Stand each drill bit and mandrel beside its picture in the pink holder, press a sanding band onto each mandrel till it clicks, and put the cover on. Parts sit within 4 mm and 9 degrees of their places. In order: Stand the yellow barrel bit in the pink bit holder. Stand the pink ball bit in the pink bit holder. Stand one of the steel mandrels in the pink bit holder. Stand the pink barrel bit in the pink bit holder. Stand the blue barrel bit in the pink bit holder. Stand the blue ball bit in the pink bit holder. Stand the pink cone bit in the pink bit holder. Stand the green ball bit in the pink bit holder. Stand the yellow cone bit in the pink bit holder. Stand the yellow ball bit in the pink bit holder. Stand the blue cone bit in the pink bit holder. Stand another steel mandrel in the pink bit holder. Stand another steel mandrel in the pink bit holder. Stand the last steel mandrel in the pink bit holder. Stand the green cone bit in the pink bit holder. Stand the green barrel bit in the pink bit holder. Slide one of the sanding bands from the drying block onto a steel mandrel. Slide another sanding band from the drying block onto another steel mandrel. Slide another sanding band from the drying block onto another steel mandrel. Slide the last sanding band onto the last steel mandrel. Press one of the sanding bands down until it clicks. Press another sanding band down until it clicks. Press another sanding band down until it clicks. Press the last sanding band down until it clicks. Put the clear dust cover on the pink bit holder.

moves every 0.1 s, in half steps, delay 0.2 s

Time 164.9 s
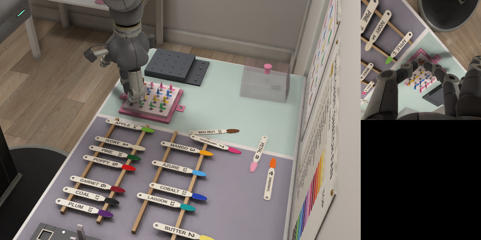C542 R470668459497600505457495590013t500480676i530623659m500517678r470619662e417517464

hold
R500500500i500502498
Ri500503497
hold
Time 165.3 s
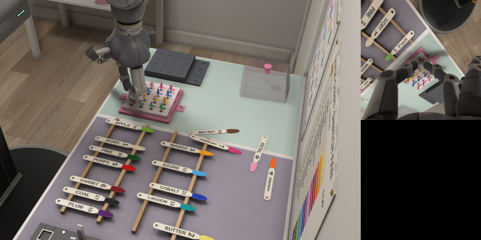C542 R470667459496600507453492588014t500480676i530623659m500517678r470619662e417517463

Rt500504500i500502498m500494500r500506495
hold
Rt500504500
Rt500504500m500494499
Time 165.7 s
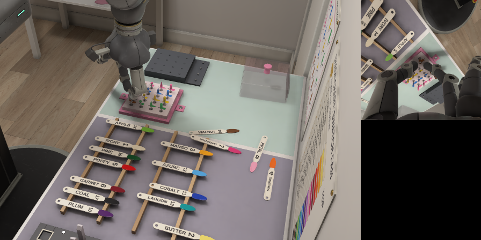C542 R470667458496600507453492588008t500482676i530622659m500514678r470622660e417517463

Rt500504500m500494499
Rt500504500m500495500
R500502500t500504500
R500508500t500505500
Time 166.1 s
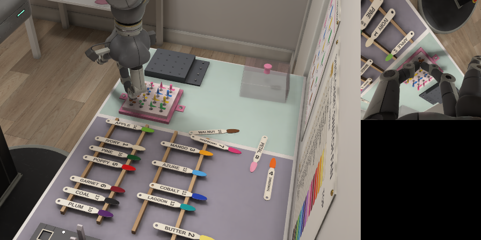C542 R470667458496600507453492588000t500486676i530622660m500508678r470624657e417517463

R500512500t500502499m500496498
R500512500t500503498i500499500m500494497r500497503
R500510500t500503498i500498502r500495504
R500510500i500497502m500494498r500494505
